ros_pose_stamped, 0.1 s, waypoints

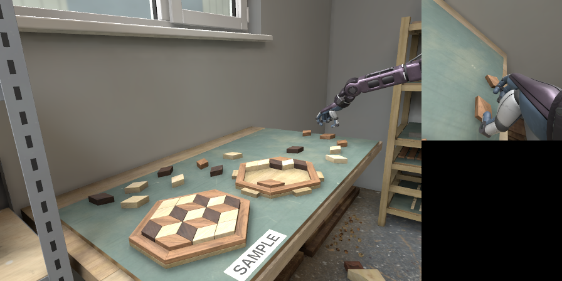R 585 -472 66, 0 1 -100, 96 -30 0, 26, tips 13 13 91, 14 66 91, 5 37 63, -8 34 56, -18 33 50. Base. Camera 274 788 359, 58 -77 -26, -80 -59 -5
pose: {position: {x: 0.5847, y: -0.4717, z: 0.0664}, orientation: {x: -0.805, y: -0.593, z: -0.003, w: 0.002}}
gripper: {position: 0.0256}
thumb: {thumb_x: 0.0128, thumb_y: 0.0130, thumb_z: 0.0910}
index: {index_x: 0.0136, index_y: 0.0656, index_z: 0.0914}
middle: {middle_x: 0.0052, middle_y: 0.0367, middle_z: 0.0625}
ring: {ring_x: -0.0083, ring_y: 0.0340, ring_z: 0.0556}
little: {little_x: -0.0180, little_y: 0.0329, little_z: 0.0503}
base: {forward: 0.0000, left: 0.0000, turn_left: 0.000}

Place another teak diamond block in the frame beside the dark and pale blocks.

pose: {position: {x: 0.5823, y: -0.4849, z: 0.0512}, orientation: {x: -0.800, y: -0.600, z: 0.000, w: -0.001}}
gripper: {position: 0.0255}
thumb: {thumb_x: 0.0128, thumb_y: 0.0129, thumb_z: 0.0910}
index: {index_x: 0.0137, index_y: 0.0656, index_z: 0.0914}
middle: {middle_x: 0.0052, middle_y: 0.0367, middle_z: 0.0626}
ring: {ring_x: -0.0084, ring_y: 0.0340, ring_z: 0.0545}
little: {little_x: -0.0178, little_y: 0.0329, little_z: 0.0504}
base: {forward: -0.0001, left: 0.0000, turn_left: -0.001}
